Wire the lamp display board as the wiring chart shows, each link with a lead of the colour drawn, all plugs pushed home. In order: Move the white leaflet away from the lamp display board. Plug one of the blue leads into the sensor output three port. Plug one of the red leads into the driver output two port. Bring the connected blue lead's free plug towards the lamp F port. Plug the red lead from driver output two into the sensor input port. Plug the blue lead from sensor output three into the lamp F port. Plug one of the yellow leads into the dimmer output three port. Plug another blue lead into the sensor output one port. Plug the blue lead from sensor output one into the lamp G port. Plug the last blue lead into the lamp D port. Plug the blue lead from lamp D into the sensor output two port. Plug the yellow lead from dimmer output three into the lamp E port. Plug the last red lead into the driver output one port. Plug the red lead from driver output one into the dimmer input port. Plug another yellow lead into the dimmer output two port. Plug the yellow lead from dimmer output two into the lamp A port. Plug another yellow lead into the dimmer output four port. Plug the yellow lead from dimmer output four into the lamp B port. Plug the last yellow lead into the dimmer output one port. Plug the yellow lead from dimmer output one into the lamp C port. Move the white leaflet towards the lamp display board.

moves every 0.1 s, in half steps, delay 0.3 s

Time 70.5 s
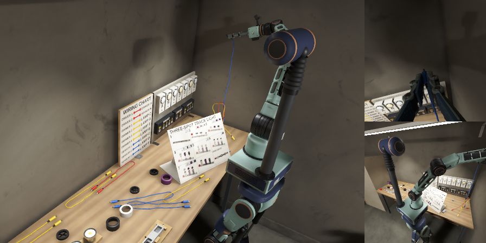C528 R588591706419536547550500587010e641586588

hold
hold
hold
hold
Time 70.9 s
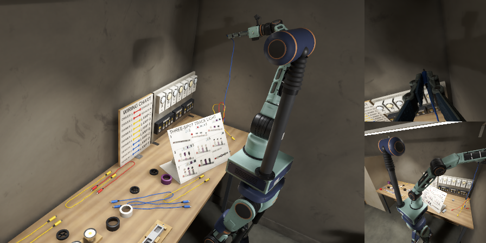C528 R588591706419536547550500587010e641586588

hold
hold
hold
hold
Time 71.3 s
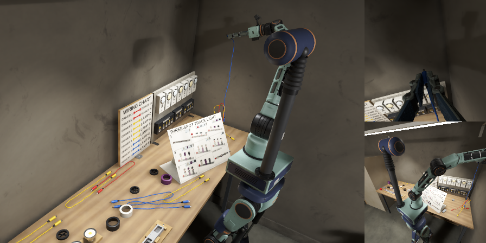C528 R588591706419536547550500587010e641586588

hold
hold
hold
hold
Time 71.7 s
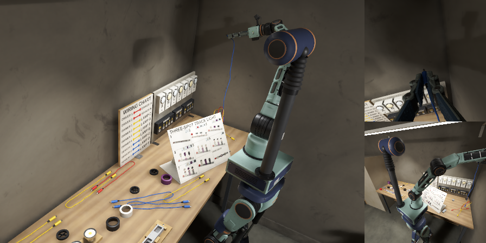C528 R588591706419536547550500587010e641586588

hold
hold
hold
hold
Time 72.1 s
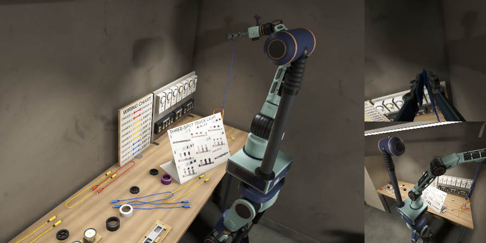C528 R588591706419536547550500587010e641586588

hold
Re514508503
Re524512503
Re526512503
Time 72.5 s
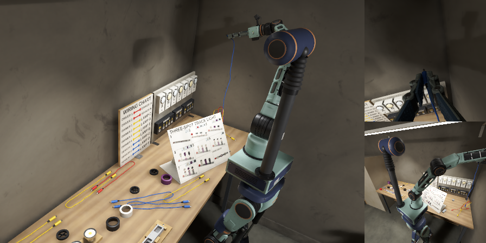C528 R588591706419536547550500587010e641586588

Re524512504
R498496500
R494494497
R491492492
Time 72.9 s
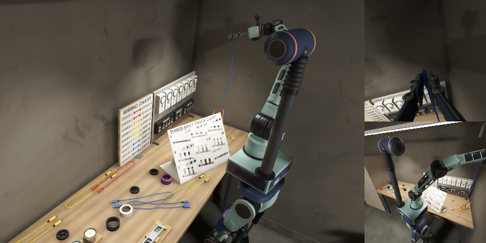C528 R588591706419536547550500587010e647589589

R488488488
R487484485498500498500
R483482483
R477480479498500498500
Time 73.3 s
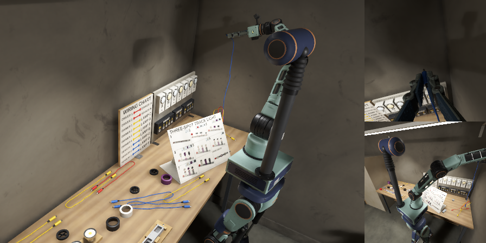C528 R586590705419536547550500587010e646588588

R476478477
R473478472498500498500
R470480468
R462476462e488480469
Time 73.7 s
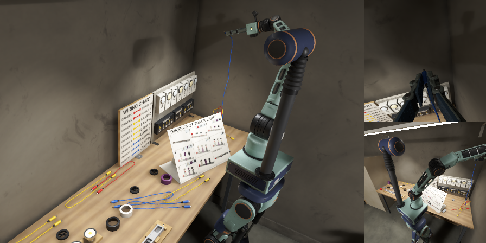C528 R582585701420537546550500586010e644586586

R459476460500500498500
R457478457498500498500
R452478452498498498500
R451480450498498498500
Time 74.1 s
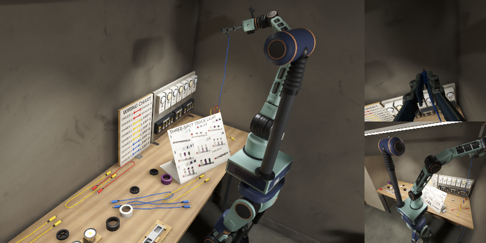C528 R574580693420539547551500586010e640580578

R451482448
R449484448
R449488446500500498500
R449492446
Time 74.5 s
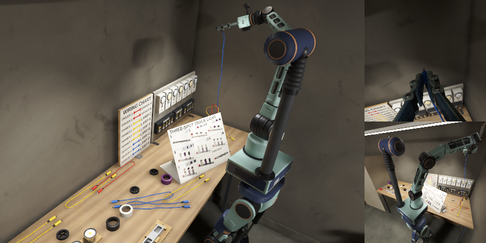C528 R563576682421540546550500587010e633575568

R446496443
R446498443498498500500
R447502447
R449502448
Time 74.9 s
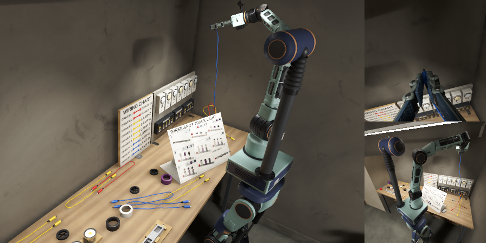C528 R552574670421540546550500586010e619570555

R451500448e404512449
R456498453e429514456
R459500458
R464500463
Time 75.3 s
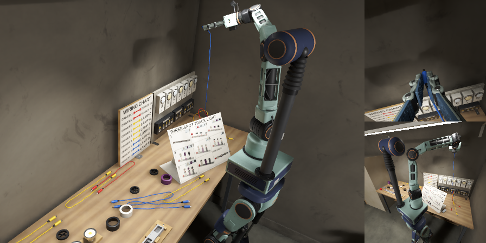C528 R542574661421541546550500587010e602570546

R470500466
R473500470
R475500473500500500500
R478500477e477512479
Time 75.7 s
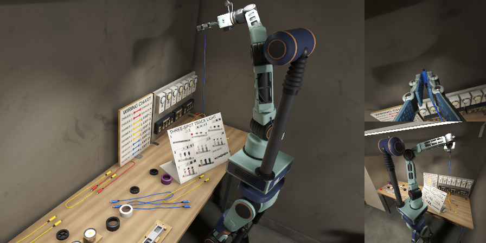C528 R533574652421541545550500587010e589573537

R481500482
R486500487
R492500490
R495500493
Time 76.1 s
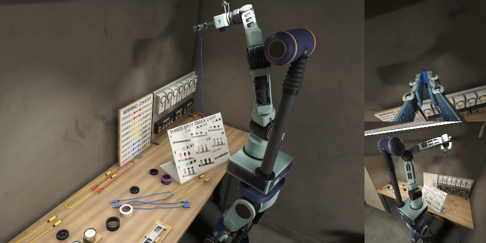C528 R527574646421541546550500587010e584576531

hold
hold
hold
hold
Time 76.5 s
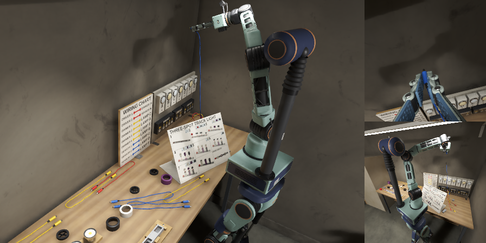C528 R526574644421541545550500587010e583576530

hold
hold
hold
hold
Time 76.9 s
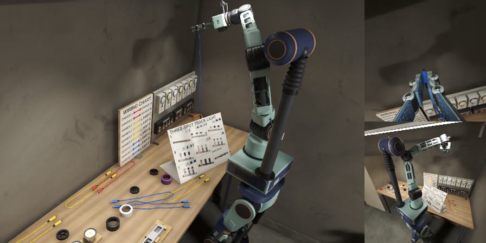C528 R526574644421541545550500587010e583576530

hold
hold
hold
hold
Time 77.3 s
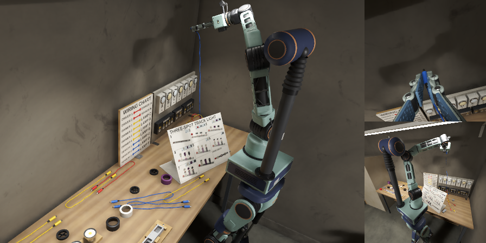C528 R526574644421541545550500587010e583576530

hold
hold
hold
hold
